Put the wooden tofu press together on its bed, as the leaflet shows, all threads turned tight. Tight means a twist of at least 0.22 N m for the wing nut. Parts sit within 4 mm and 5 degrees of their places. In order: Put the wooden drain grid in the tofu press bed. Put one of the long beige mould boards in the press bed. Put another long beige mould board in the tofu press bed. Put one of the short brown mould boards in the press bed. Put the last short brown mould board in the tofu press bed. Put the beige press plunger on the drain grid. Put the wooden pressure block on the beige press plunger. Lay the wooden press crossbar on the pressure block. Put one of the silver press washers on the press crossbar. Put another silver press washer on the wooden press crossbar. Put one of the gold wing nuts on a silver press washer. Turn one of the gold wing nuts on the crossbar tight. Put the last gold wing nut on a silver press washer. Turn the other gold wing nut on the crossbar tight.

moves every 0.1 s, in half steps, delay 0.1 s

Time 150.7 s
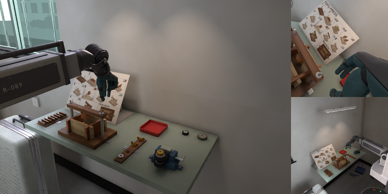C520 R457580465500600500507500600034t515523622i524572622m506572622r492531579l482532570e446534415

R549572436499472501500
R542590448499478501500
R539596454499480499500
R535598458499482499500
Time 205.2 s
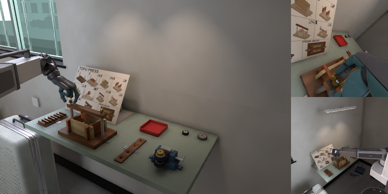C520 R399602507500600500600500493040t515520622i524575623m506575623r492531576l482532567e373551480

R511496500
R518494502
R515494507501498501500
R512494516500494500500
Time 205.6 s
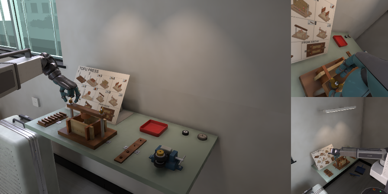C520 R401601508500600500600501494040t515520622i524575623m506575623r492532579l482532570e375550480

R515496522500490500500
R521500524500486500500
R528500518500484500500
R531500509500484500500
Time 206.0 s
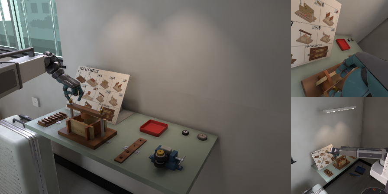C520 R405601512500600500600500502041t514518622i524575623m506575623r492532579l482532570e379549482

R534500498500486500500t501503499
R530502488501486501500t501505499
R522502479501484501500t500507499
R513500473500484500500
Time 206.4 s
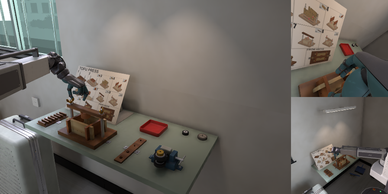C520 R410601511499600500599501514043t517517622i524575623m506575623r492532579l482532570e384549477

R502500470500486500500t498506499
R492500472500486500500t496504499
R481502477500484500500t495501500
R472502485500484500500t495498500
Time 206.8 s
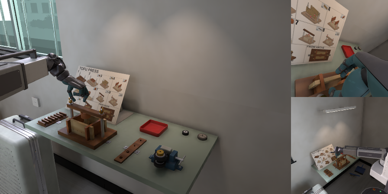C520 R410600505499600500597501525034t517526621i524575623m506575623r492532579l482532570e384549469

R468502498500484500500t496495501
R467500509500484500500t498493501
R473500518500484500500t499492502
R481500527501484501500t501492501
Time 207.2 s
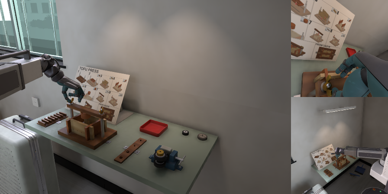C520 R403601506500600500593500536036t512524621i524575623m506575623r492532579l482532570e379549467

R489502532501486501500t502494501
R501500535500486500500t504495501
R512500533500486500500t505498501
R521500527501486501500t506501500
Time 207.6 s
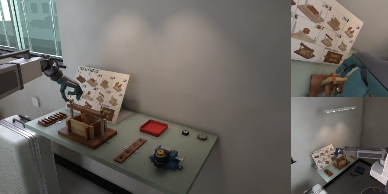C520 R401601513500600499588500547044t511515622i524575623m506575623r492532579l482532570e380550472

R528500518501484501500t506504500
R532500508500484500500t505506499
R533500496500486500500t503508499
R529500486500486500500t500509499
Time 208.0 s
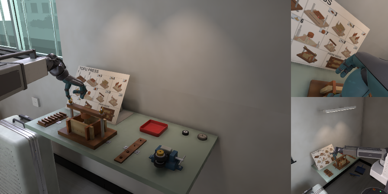C520 R407601516499600499582501557046t518513623i524575623m506575623r492532579l482532570e387549471

R520500478500486500500t498509499
R512500472500484500500t496508499
R501502469500484500500t494505499
R489502471500484500500t493501500
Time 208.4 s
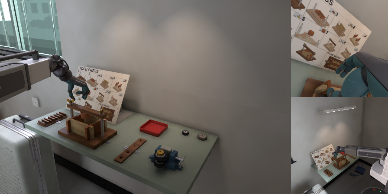C520 R410601511499600500575501566035t521525621i524575623m506575623r492532579l482532570e390549464

R478502477500484500500t493497500
R471502484501484501500t495495501
R469502497500484500500t496493501
R469500508500486500500t499492501
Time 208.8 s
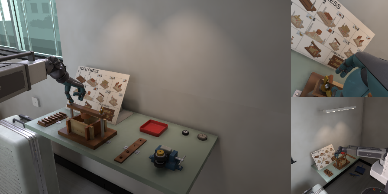C520 R404601507500600500566500576034t512526621i524575623m506575623r492532579l482532570e388550459

R471500519500486500500t501492501
R478500526501484501500t503493501
R489500532501484501500t505495501
R501500533500486500500t506499501
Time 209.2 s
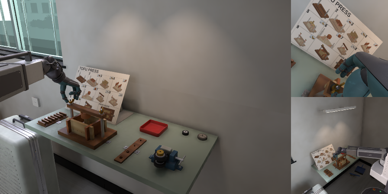C520 R399601512500600500557500582043t510517622i524575623m506575623r492532579l482532570e386550463

R512500530500486500500t506502501
R521500527501486501500t506504500
R528500518501486501500t505507500
R531500506500486500500t503509499
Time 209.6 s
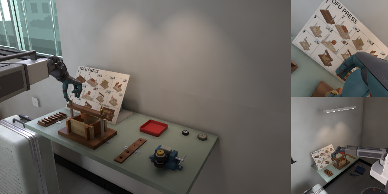C520 R401601518500600500548500588047t517512623i524575623m506575623r492532579l482532570e391550467

R530500494500484500500t500510499
R527500485500484500500t497509498
R520500475500484500500t495507499
R512500469500484500500t493504499
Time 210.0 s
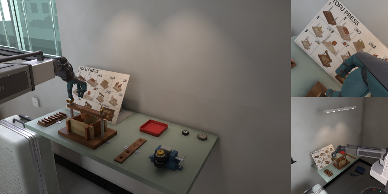C520 R406601516500600500537500593037t522522622i524575623m506575623r492532579l482532570e397550463

R499502467500484500500t492500500
R489502469500486500500t493496500
R479502476500486500500t495494501
R471502484500484503500t497492501
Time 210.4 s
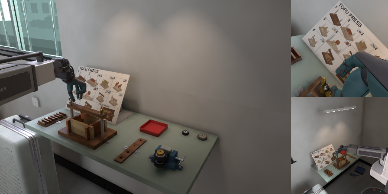C520 R405601510500600500527500596032t513527620i524575623m506575623r492532579l482532570e397550457

R466502496500484503500t500492502
R467500506500484500500t502492501
R471500516500484500500t504494501
R480500525500486500500t506497501
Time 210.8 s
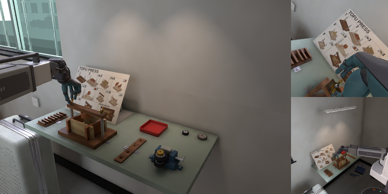C520 R397601510500600500515500599041t509518622i524575623m506575623r492532579l482532570e395550458

R491500531501486501500t507500501
R501500533501486501500
R511500529500486500500t505505500
R521500522500484500500t503508499
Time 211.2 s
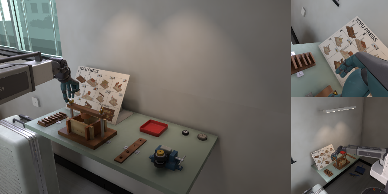C520 R395602516500600500503500600047t515512623i524575623m506575623r492532579l482532570e396550464

R527500513501484501500t501509499
R531500503501486501500t499510499
R531500492500486500500t497508499
R529500484500484500500t494507499
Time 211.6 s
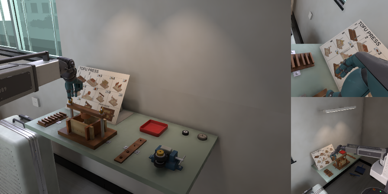C520 R400601519500600500492500600040t521520622i524575623m506575623r492532579l482532570e403550466

R522500474500484500500t493503499
R511502468499484501500t492499500
R498502466499484501500t494495500
R488502467500484500500t496492501
